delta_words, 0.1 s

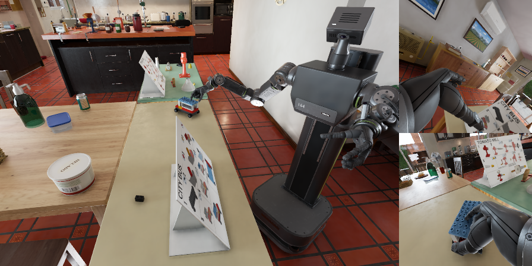R -31 550 1230, -41 67 -62, -77 10 63, 37, tips 13 5 104, 13 73 105, 5 36 62, -8 34 55, -18 33 50. L 357 330 430, -97 23 -4, -4 -1 100, 81, tips 13 10 103, 18 -89 104, 3 -89 105, -11 -90 102, -24 -88 86. Base. Camera 1425, 0 55 83, 100 1 0

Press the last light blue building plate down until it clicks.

R down 9 open 1t500500500i500500500m500500499r500500500l500500500 L right 0 B500500500
